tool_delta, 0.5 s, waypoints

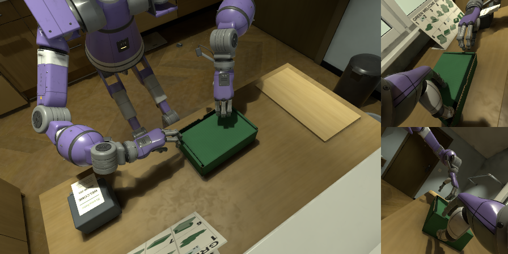R -133 641 416, 43 86 26, 74 -51 44, 42, tips 15 25 125, 21 76 126, 4 88 125, -12 69 122. L 50 606 553, 0 99 14, 3 -14 99, 55, tips 15 -15 125, 21 -83 126, 4 -85 125, -12 -89 122. Base. Camera 722, -7 79 60, 100 9 0

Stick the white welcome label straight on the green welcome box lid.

R520474441501487521491t501500500i500493500m500488500r500500500 L472505493500494542513t499509499i500495499m500497500r500499500 B500500500
